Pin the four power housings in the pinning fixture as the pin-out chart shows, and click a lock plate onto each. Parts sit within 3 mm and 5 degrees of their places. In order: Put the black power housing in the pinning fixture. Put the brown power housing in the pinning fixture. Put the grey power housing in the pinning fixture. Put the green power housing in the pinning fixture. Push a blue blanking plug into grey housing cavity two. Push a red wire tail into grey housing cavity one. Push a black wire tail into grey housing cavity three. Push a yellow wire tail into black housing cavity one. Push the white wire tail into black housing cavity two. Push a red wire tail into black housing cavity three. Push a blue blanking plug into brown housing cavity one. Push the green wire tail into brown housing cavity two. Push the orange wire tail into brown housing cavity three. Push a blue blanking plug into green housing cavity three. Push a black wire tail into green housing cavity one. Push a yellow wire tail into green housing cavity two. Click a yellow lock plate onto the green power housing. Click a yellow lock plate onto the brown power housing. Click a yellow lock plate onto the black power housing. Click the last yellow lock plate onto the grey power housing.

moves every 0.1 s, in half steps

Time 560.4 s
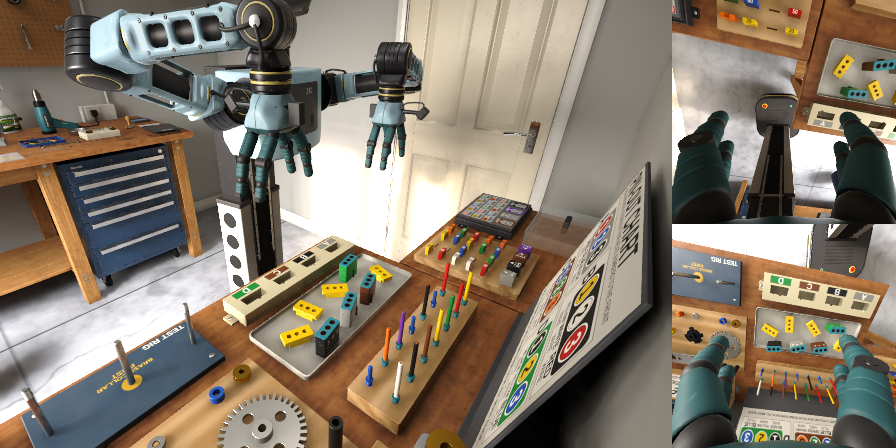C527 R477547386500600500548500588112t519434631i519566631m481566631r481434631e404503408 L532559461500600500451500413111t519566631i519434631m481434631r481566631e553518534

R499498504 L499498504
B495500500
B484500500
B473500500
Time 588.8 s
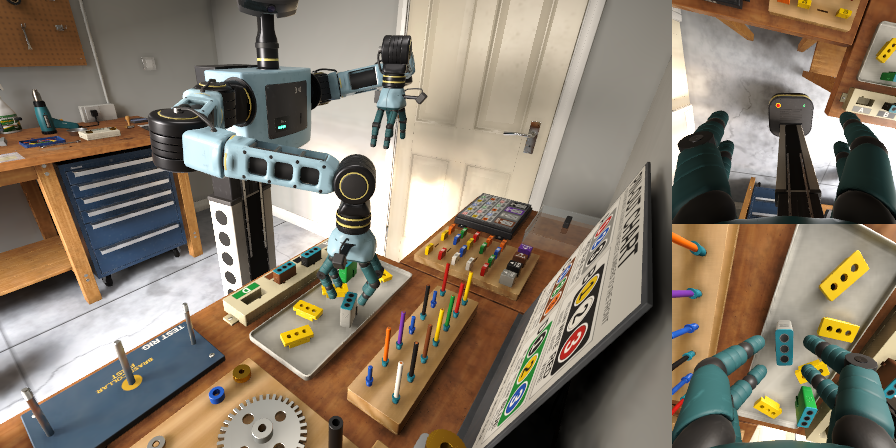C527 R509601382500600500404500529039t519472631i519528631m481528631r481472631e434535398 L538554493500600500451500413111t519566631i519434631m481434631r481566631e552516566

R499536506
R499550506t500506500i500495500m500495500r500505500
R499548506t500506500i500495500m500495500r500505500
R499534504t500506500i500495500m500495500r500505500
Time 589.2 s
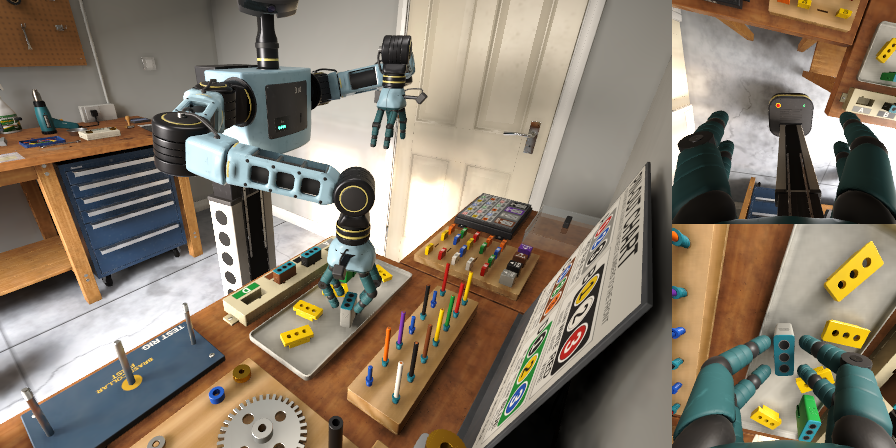C527 R509607383500600500404500529027t519480631i519523631m481522631r481478631e435537399 L538554493500600500451500413111t519566631i519434631m481434631r481566631e552516566

Rt500506500i500495500m500495500r500505500
R498506502t500506500i500495500m500495500r500505500
Rt500501500i500495500m500495500r500505500
Ri500501500m500500499r500505500
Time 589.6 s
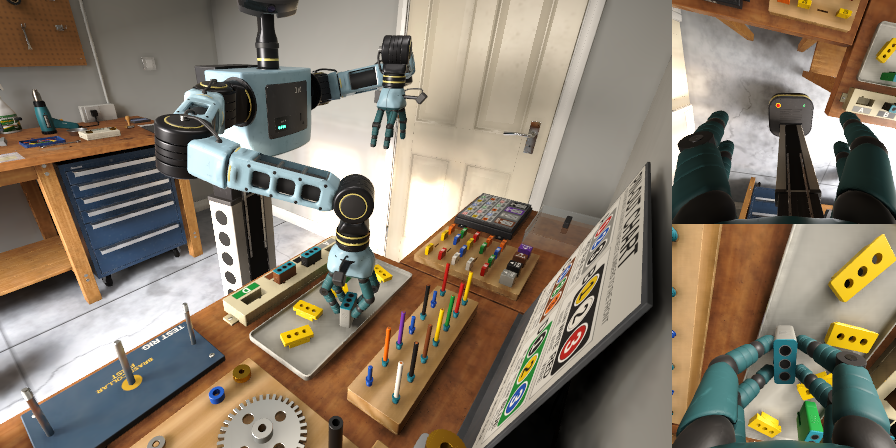C527 R509609383500600500404500529019t519484632i519519631m481518631r481482631e435537399 L538554493500600500451500413111t519566631i519434631m481434631r481566631e552516566

Rt500506498i500495498m500495498r500505498
Rt500512495i500488495m500488495r500512495
Rt500515494i500480492m500480492r500518492
Rt500514494i500479492m500479492r500518492
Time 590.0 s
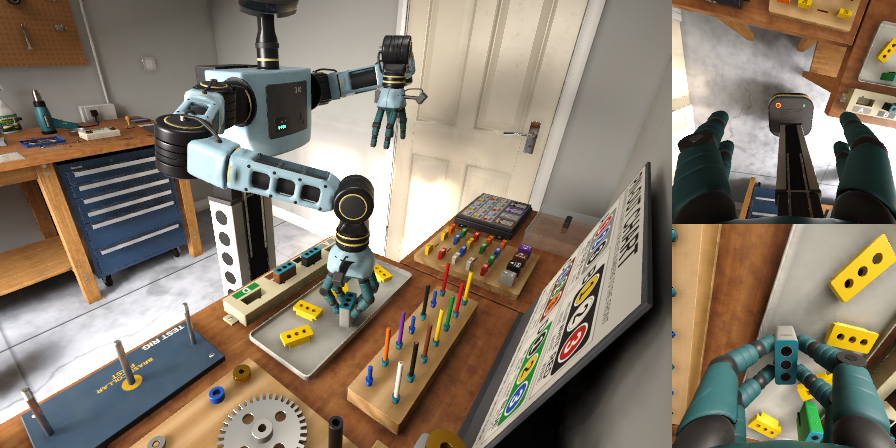C527 R509610383500600500404500529017t519486631i519518631m481518631r481484631e435537399 L538554493500600500451500413111t519566631i519434631m481434631r481566631e552516566

Rm500480492
R499494504
R499468504
R498434508
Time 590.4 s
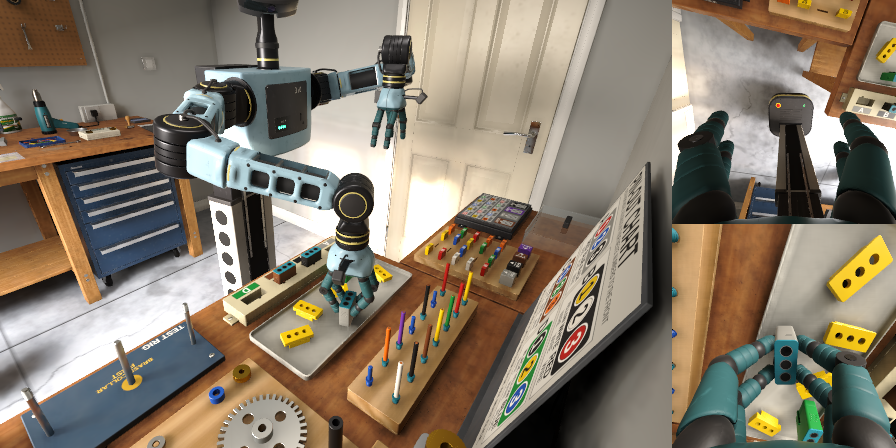C527 R508608383500600500404500529016t519486631i519518631m481517631r481484631e435537399 L538554493500600500451500413111t519566631i519434631m481434631r481566631e552516566

R495406530500504498500
R492396562500510500500
R487418604500520500500
R482450635500526500500
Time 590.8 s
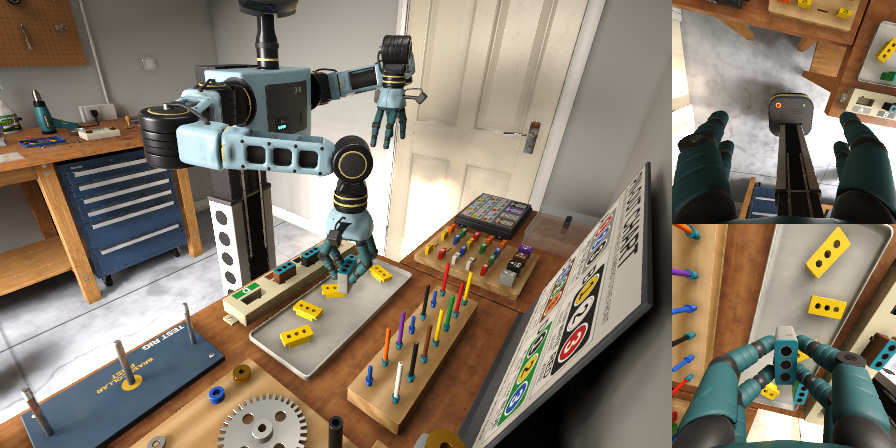C527 R507594392500600500406501535016t519486631i519518631m481517631r481484631e431533398 L538554493500600501451500413111t519566631i519434631m481434631r481566631e552516566

R479478657500530500500e490488498
R478494665502532502500
R477500669502532502500
R477504669503532503500
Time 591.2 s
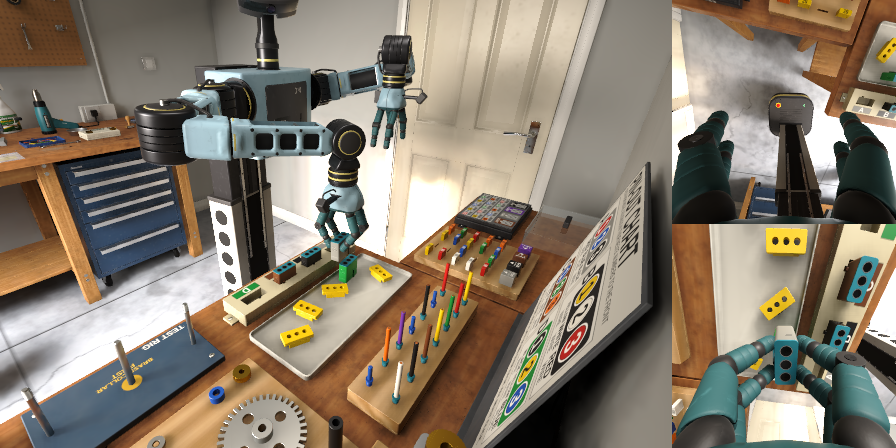C527 R504592417500600499413501550016t519486631i519518631m481517631r481484631e430532398 L538554493500600501451500413111t519566631i519434631m481434631r481566631e552516566

R478510663502530500500
R479522649502528500500
R483540613502522500500
R487552575
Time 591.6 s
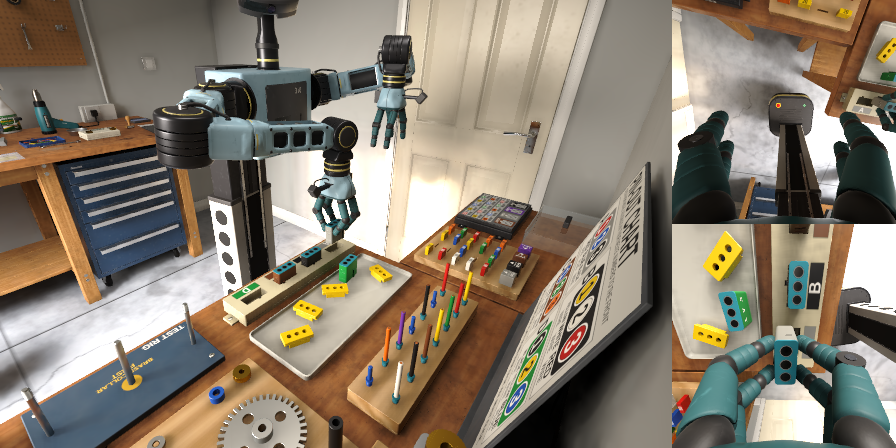C527 R502596438500600499421501562016t519486631i519518631m481517631r481484631e436533399 L538554493500600500451500413111t519566631i519434631m481434631r481566631e552516566

R491544539
hold
R496510507
hold
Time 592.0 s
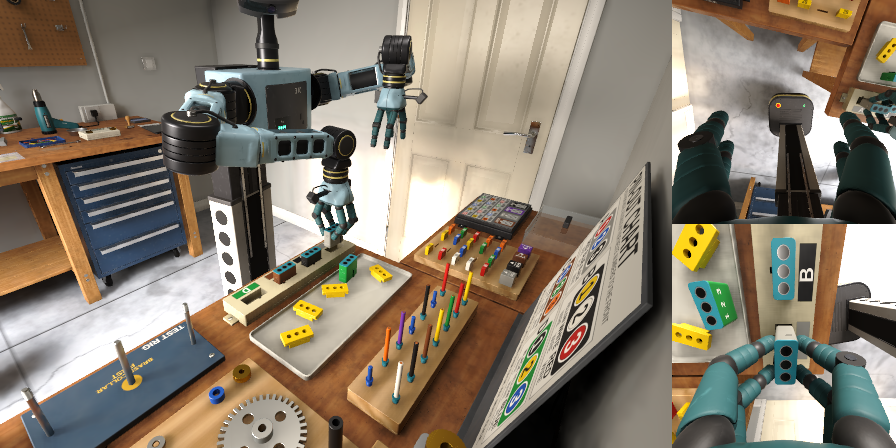C527 R501601441500600500422500563016t519486631i519518631m481517631r481484631e438536399 L538554493500600500451500413111t519566631i519434631m481434631r481566631e552516566

hold
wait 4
R500500500
hold
hold
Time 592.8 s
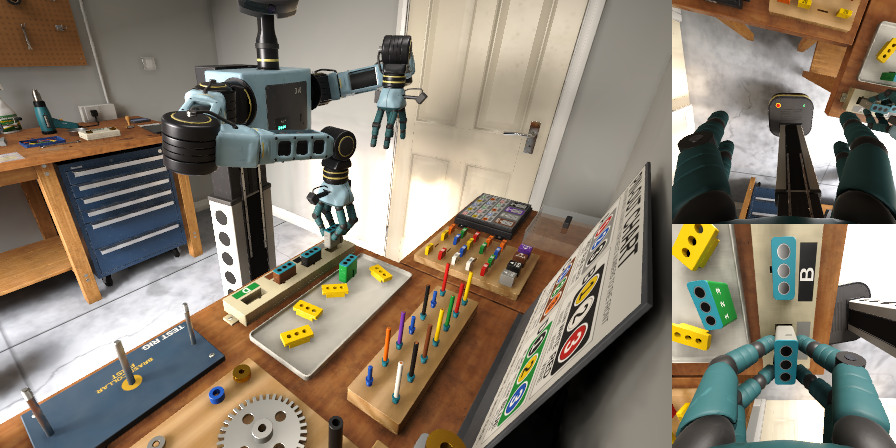C527 R501601441500600500422500563016t519486631i519518631m481517631r481484631e438536399 L538554493500600500451500413111t519566631i519434631m481434631r481566631e552516566

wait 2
R500500502
R502504502502500500500
R502510502502498500500
R502512502
R502514502
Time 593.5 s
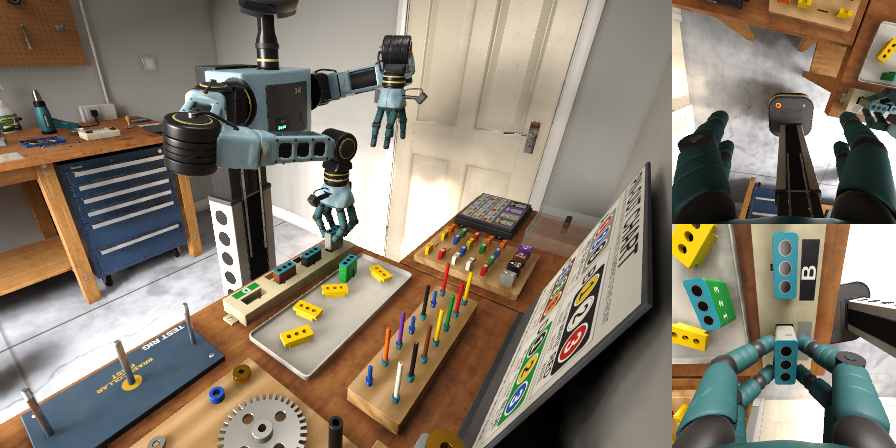C527 R501602441499600501422499563016t519486631i519518631m481517631r481484631e439536399 L538554493500600500451500413111t519566631i519434631m481434631r481566631e552516566

R500514502
R498514502
R498514502
R498514502
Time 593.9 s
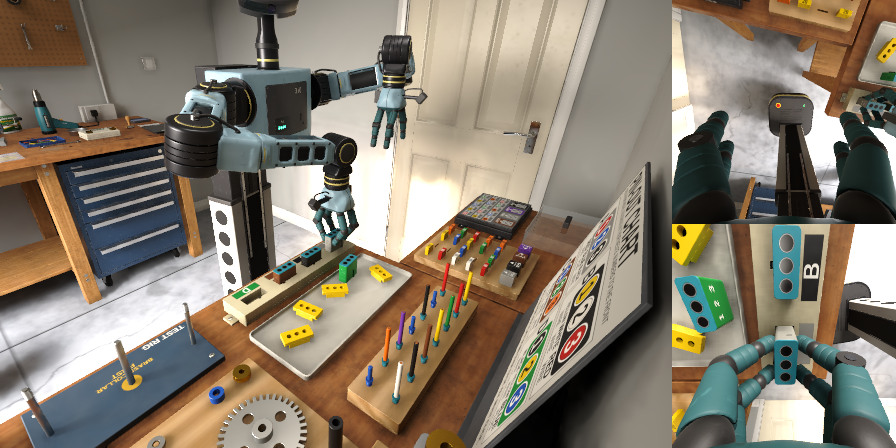C527 R502605441499600501422499562016t519486631i519518631m481517631r481484631e439537399 L538554493500600500451500413111t519566631i519434631m481434631r481566631e552516566

R500514502t500513495i500479491
R500514502
R500514502
R500512502
